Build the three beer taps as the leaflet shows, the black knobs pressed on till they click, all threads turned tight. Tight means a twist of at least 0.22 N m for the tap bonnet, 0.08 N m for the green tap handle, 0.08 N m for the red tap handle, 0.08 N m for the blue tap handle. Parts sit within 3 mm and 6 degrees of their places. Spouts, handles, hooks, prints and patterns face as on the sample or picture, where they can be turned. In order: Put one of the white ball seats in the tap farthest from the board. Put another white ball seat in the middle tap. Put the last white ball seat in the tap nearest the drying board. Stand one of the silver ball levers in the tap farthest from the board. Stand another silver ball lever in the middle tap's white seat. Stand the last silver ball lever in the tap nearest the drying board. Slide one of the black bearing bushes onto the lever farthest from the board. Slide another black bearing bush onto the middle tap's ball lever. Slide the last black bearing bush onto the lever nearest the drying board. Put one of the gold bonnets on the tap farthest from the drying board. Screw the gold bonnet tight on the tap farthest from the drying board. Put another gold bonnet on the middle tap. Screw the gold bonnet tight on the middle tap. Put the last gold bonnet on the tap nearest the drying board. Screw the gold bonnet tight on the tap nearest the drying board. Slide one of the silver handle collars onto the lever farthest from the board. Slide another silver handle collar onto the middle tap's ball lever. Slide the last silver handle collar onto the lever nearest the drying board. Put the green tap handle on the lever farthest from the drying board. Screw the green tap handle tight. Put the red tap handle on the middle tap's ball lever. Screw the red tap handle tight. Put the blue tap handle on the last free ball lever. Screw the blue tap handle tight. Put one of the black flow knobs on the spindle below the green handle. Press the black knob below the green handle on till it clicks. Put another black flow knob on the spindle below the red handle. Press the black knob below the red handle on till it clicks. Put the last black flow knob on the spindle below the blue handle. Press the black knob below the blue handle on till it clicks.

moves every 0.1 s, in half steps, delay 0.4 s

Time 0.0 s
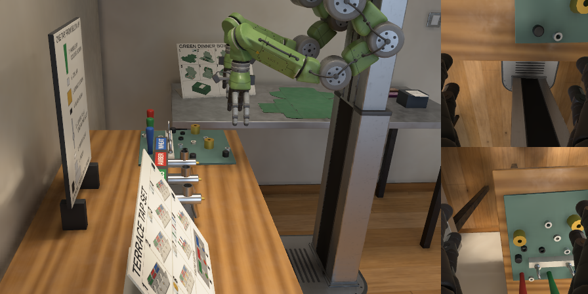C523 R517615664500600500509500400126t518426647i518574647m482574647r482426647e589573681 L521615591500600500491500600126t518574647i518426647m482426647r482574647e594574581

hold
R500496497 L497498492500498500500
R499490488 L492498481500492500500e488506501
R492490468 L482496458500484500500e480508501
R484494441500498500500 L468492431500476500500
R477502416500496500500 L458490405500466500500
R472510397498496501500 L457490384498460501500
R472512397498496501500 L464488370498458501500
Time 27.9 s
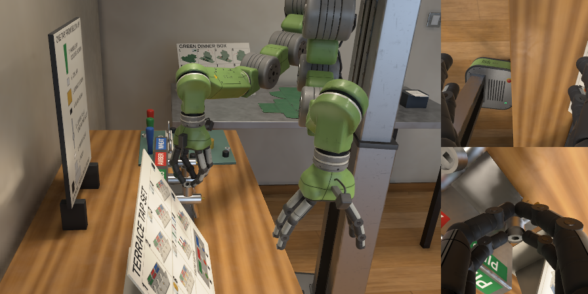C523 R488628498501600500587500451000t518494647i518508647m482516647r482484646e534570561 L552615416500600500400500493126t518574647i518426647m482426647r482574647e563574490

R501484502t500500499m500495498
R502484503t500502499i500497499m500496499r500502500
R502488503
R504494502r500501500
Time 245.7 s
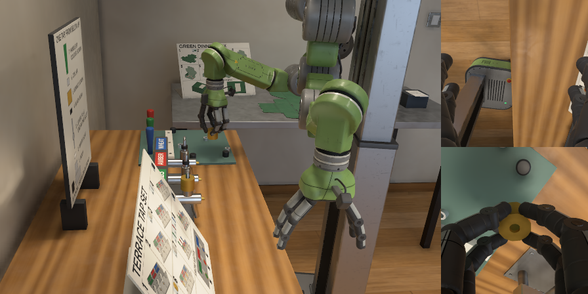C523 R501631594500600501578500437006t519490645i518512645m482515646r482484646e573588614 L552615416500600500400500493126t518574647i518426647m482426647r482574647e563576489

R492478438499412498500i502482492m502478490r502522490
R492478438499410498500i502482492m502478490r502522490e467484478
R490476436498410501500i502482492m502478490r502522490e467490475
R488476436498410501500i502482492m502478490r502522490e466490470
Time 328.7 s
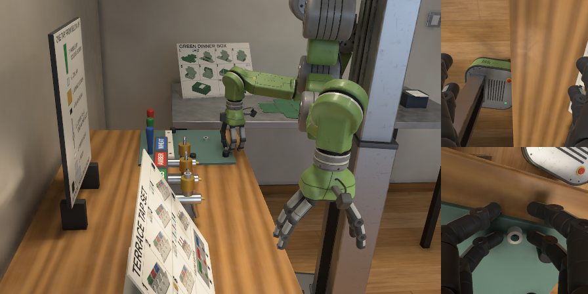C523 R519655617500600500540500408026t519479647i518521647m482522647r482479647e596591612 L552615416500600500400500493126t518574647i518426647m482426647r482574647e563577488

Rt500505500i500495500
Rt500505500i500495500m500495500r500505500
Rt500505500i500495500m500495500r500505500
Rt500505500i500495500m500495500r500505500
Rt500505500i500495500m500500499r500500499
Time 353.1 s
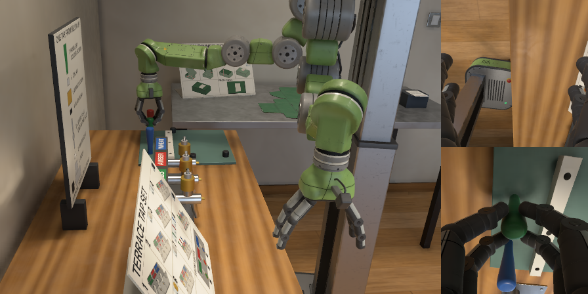C523 R442636627500600500596500528007t519488647i518511647m482513647r482487647e519567620 L552615416500600500400500493126t518574647i518426647m482426647r482574647e563578488

Rt500508496i500487494m500488495r500512495
Rt500513492i500477488m500478489r500522489
Rt499518490i500472484m500473485r500527485
Ri500474485
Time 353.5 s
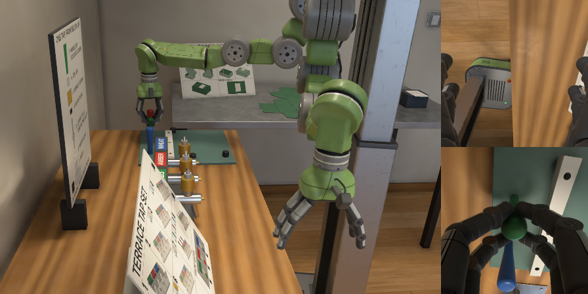C523 R442636627500600500596500528001t519492647i518510647m482511647r482489647e519567620 L552615416500600500400500493126t518574647i518426647m482426647r482574647e563578488

R502496503
R502490503
R501480502m500479488
R503470500
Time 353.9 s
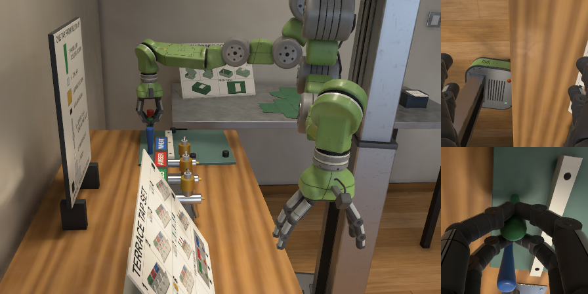C523 R442636627500600500596500528000t519494645i518505646m482505645r482493646e519567620 L552615416500600500400500493126t518574647i518426647m482426647r482574647e563578488

R503466500
R503472500
R501484502
hold
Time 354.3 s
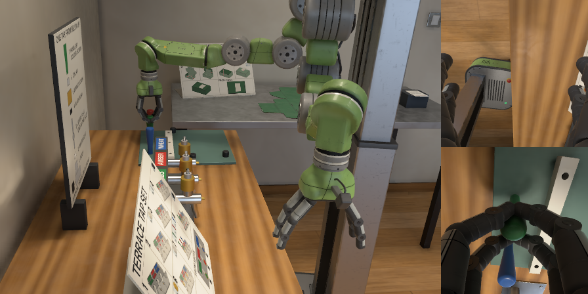C523 R442632627500600500596500528000t519494645i518505646m482505645r482493646e519566620 L552615416500600500400500493126t518574647i518426647m482426647r482574647e563578488

hold
R504484502
R504466499500498500500
R507442487500492500500
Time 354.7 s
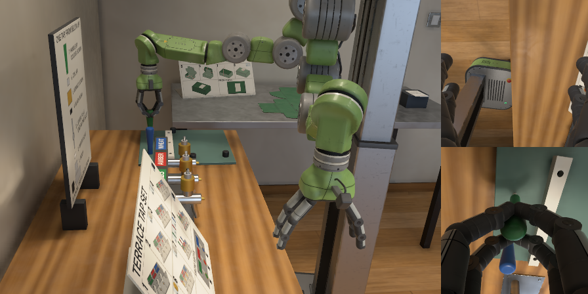C523 R442629627500600500596500528000t519494645i518505646m482505645r482493646e519564620 L552615416500600500400500493126t518574647i518426647m482426647r482574647e563578488

R512422470500484500500e506478488 Le500498500
R523416441500468500500
R533422416500454500500
R539434398500446497500e523476459
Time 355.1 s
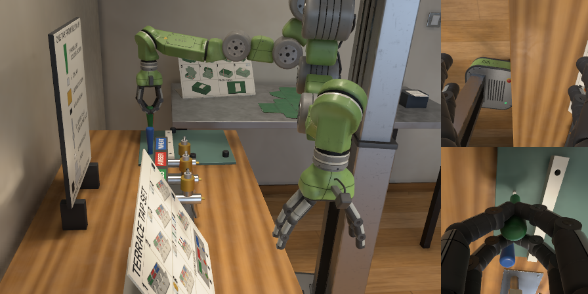C523 R443620625500600500595500532000t519494645i518505646m482505645r482493646e520561619 L552615417500600500400500493126t518574647i518426647m482426647r482574647e563578488

R543448390500440497500e522484457
R544462384499436498500e524490456
R544470384499436498500e519496457
R545476383499436498500e517498456
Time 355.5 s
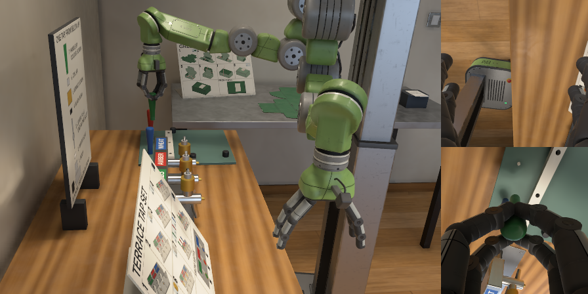C523 R450604606500600501578500563000t519494645i518505646m482505645r482493646e525556612 L552615416500600500400500493126t518574647i518426647m482426647r482574647e563578488

R544478381499436498500e512498454
R544482381499436498500e511494453
R545486380499434498500
R547488382497434500500
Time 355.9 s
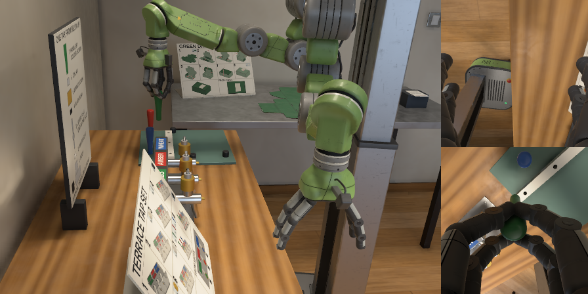C523 R458598583500600501545500589000t519494645i518505646m482505645r482493646e530555602 L552615416500600500400500493126t518574647i518426647m482426647r482574647e563578488

R545488383497436500500
R545488383497436500500
R545490383498436501500e501486440
R545490383498436501500e498492436 Le499498498
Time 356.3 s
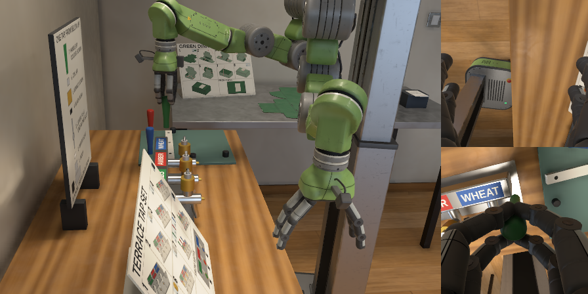C523 R468595553500600501490499599000t519494645i518505646m482505645r482493646e532553592 L552615416500600500400500493126t518574647i518426647m482426647r482574647e563578488

R544492381499436498500
R544492381497436500500
R543494387497438500500
R538498403497446500500
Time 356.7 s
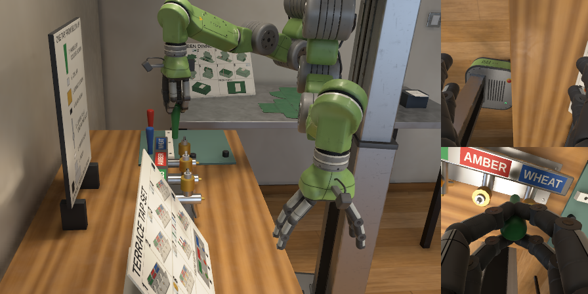C523 R478593526500600501444499583000t519494645i518505646m482505645r482493646e533549579 L552615416500600500400500493126t518574647i518426647m482426647r482574647e563578488

R530500422497458500500
R518504452497474502500
R510506477497486502500
hold
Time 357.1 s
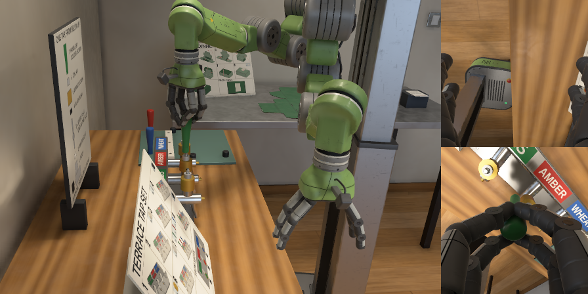C523 R485593505501600501416500554000t519494645i518505646m482505645r482493646e533544564 L552615416500600500400500493126t518574647i518426647m482426647r482574647e563578489

R502500503
hold
hold
R498500491
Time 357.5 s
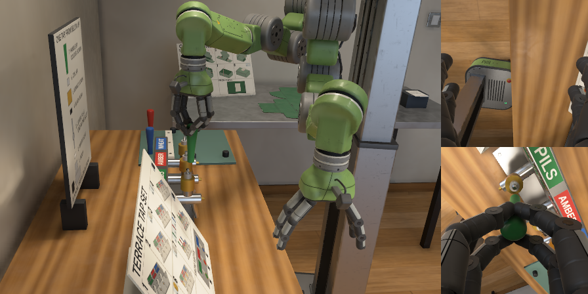C523 R488594497500600501409500542000t519494645i518505646m482505645r482493646e533543559 L552615416500600500400500493126t518574647i518426647m482426647r482574647e563578489

R495504484
R494508487
R497512492
R499508498
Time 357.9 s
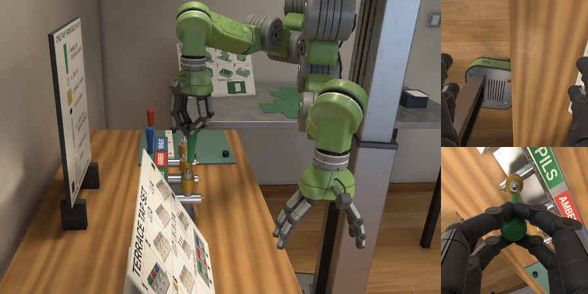C523 R487594497500600500410500543000t519494645i518505646m482505645r482493646e533543558 L552615416500600500400500493126t518574647i518426647m482426647r482574647e563578489

R502504503
hold
R504502502
R503504500
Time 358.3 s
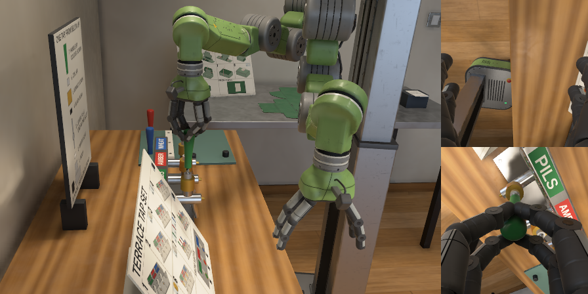C523 R486596494500600500410500543000t519494645i518505646m482505645r482493646e531543556 L552615416500600500400500493126t518574647i518426647m482426647r482574647e563578489

R502504503
R502506503
R502508503
R502506503
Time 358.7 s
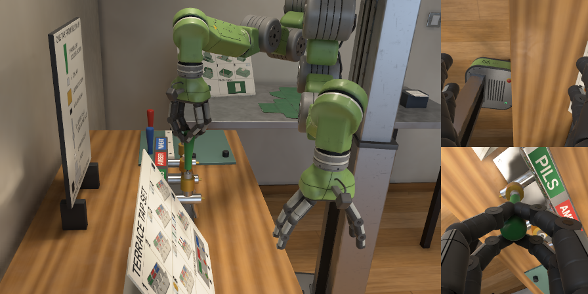C523 R486597494500600500410500543000t519494645i518505646m482505645r482493646e531543556 L552615416500600500400500493126t518574647i518426647m482426647r482574647e563578489

R504502502
R505502503
hold
hold
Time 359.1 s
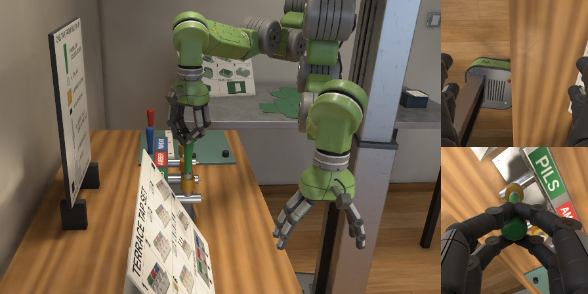C523 R486599494500600500410500543000t519495645i518506646m482505645r482494645e531544556 L552615416500600500400500493126t518574647i518426647m482426647r482574647e563578489

R505502503500544500500t499515492
R505502503500588500500
R505502503500602500500
R504502502500604500500
R504502502500606500500
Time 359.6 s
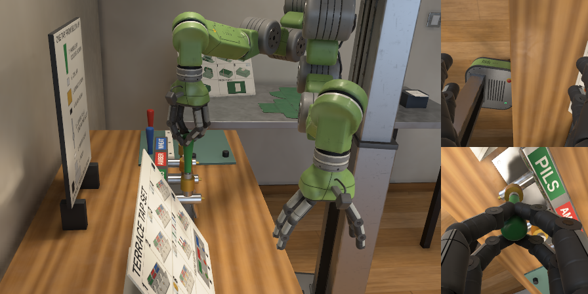C523 R486599494500600500416500554000t519495645i518506646m482505645r482494645e531545556 L552615416500600500400500493126t518574647i518426647m482426647r482574647e563578489

R504502502500606500500
R504502502500606500500
R504502502500606500500
R504502502500606500500
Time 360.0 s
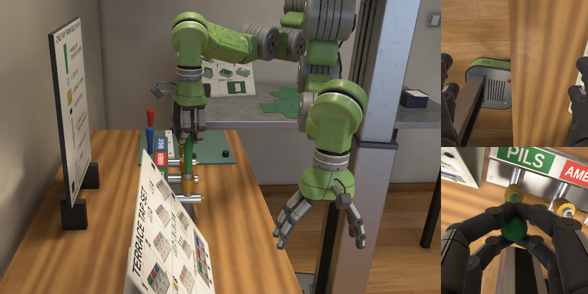C523 R486599494500600500488500599000t519495645i518506646m482505645r482494645e531550556 L552615416500600500400500493126t518574647i518426647m482426647r482574647e563578489

R504502502500604500500
R502500503500604500500
R502500503500606500500
R502500503500606500500
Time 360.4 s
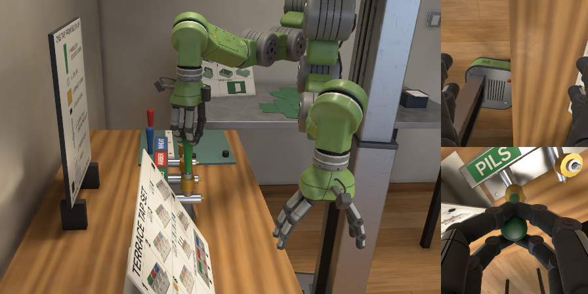C523 R486599494500600500562500578000t519495645i518506646m482505645r482494645e530554555 L552615416500600500400500493126t518574647i518426647m482426647r482574647e563578489

R502500503500604500500
R502500503500604500500
R502500503500604500500
R502500503500604500500
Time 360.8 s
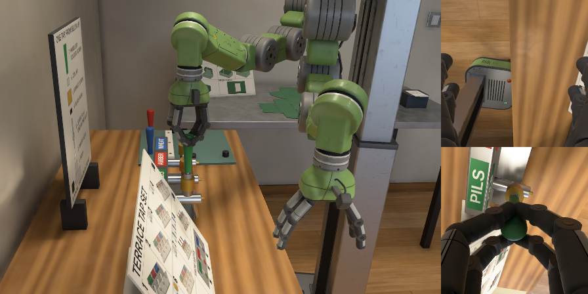C523 R486599494500600500598500520000t519495645i518505646m482505645r482494645e530557555 L552615416500600500400500493126t518574647i518426647m482426647r482574647e563578489

R502500503500604500500
R502500503500604500500
R502500503500604500500
R502500503500604500500
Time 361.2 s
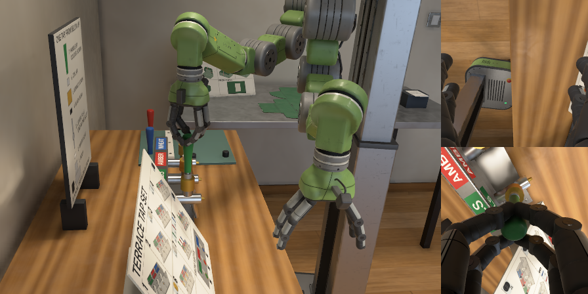C523 R486599494500600500577500436000t519495645i518505646m482505645r482494645e530560554 L552615416500600500400500493126t518574647i518426647m482426647r482574647e563578489

R502500503499604498500
R502500503499604498500
R502500503500604500500
R502500503500604500500
